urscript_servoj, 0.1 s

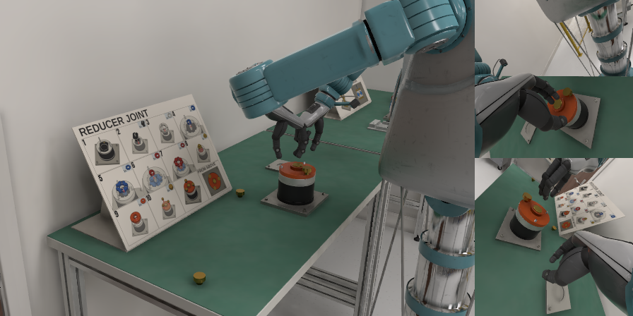R joints 92 14 -145 71 7 19 84, 491 -80 104, 0 0 -100, 26 97 0, 10, tips 16 29 124, 15 65 126, 7 43 74. L joints 59 32 -73 83 98 -70 -73, 412 102 152, 0 0 -100, 38 92 0, 38, tips 15 -20 124, 24 -74 125, 7 -73 125. Torso joints 469. Base. Camera -364 1022 589, 68 -64 -36, -68 -73 3
servoj([1.6092, 0.2415, -2.5378, 1.2387, 0.1289, 0.3298, 1.4658]) # right
rq_move(227) # right
set_thumb([0.016, 0.029, 0.124]) # right
set_index([0.015, 0.065, 0.126]) # right
set_middle([0.007, 0.043, 0.074]) # right
servoj([1.0232, 0.5658, -1.2820, 1.4458, 1.7098, -1.2297, -1.2674]) # left
rq_move(154) # left
set_thumb([0.015, -0.020, 0.124]) # left
set_index([0.024, -0.074, 0.125]) # left
set_middle([0.007, -0.073, 0.125]) # left
set_torso([0.469])
set_base([0.000, 0.000, 0.0000])

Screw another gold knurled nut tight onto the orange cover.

set_thumb([0.016, 0.028, 0.124]) # right
set_index([0.015, 0.065, 0.125]) # right
servoj([0.9988, 0.5912, -1.2565, 1.4103, 1.6848, -1.1513, -1.1922]) # left
